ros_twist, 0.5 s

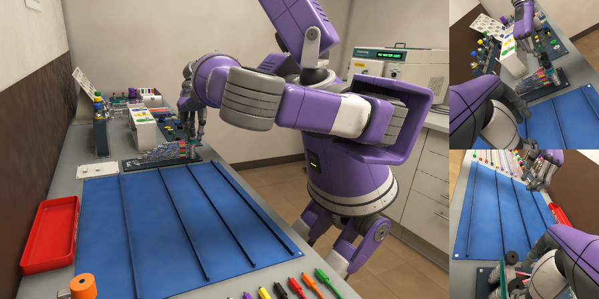R 298 -443 135, 0 0 -100, 54 84 0, 19, tips 15 23 124, 16 71 125, 6 43 74, -10 40 66. L 351 -197 177, 0 0 -100, -25 97 0, 31, tips 15 -24 125, 24 -70 126, 7 -70 126, -10 -41 66. Base. Camera 596 607 462, -37 -85 -37, -92 39 3

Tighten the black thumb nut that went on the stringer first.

right_twist: {linear: {x: -0.001, y: -0.009, z: -0.041}, angular: {x: -0.02, y: 0.00, z: 0.84}}
right_gripper: {position: 0.019}
right_thumb: {thumb_x: 0.000, thumb_y: 0.000, thumb_z: 0.000}
right_index: {index_x: 0.000, index_y: 0.000, index_z: 0.000}
right_middle: {middle_x: 0.000, middle_y: 0.000, middle_z: 0.000}
right_ring: {ring_x: 0.000, ring_y: 0.000, ring_z: 0.000}
left_twist: {linear: {x: 0.000, y: 0.000, z: 0.000}, angular: {x: 0.00, y: 0.00, z: 0.00}}
left_gripper: {position: 0.032}
left_thumb: {thumb_x: 0.000, thumb_y: 0.000, thumb_z: 0.000}
left_index: {index_x: 0.000, index_y: 0.000, index_z: 0.000}
left_middle: {middle_x: 0.000, middle_y: 0.000, middle_z: 0.000}
left_ring: {ring_x: 0.000, ring_y: 0.000, ring_z: 0.000}
cmd_vel: {linear: {x: 0.000, y: 0.000}, angular: {z: 0.000}}
